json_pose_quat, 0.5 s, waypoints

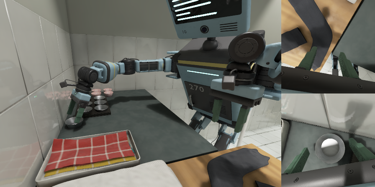R 752 -279 54, 43 5 -90, 12 -99 0, 99. L 421 237 163, 0 0 -100, -10 -100 0, 55. Base. Camera 836 367 357, -57 -77 -30, -81 59 3
{"right": {"position": [0.752, -0.279, 0.054], "rotation": [0.011, -0.974, -0.058, -0.219], "gripper": 0.099}, "left": {"position": [0.421, 0.237, 0.163], "rotation": [0.001, -0.999, 0.049, -0.002], "gripper": 0.055}, "base": [0.000, 0.000, 0.000]}

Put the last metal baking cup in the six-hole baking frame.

{"right": {"position": [0.752, -0.279, 0.034]}, "left": {"position": [0.420, 0.237, 0.162], "rotation": [0.003, -0.999, 0.050, -0.004]}, "base": [0.001, 0.000, 0.000]}
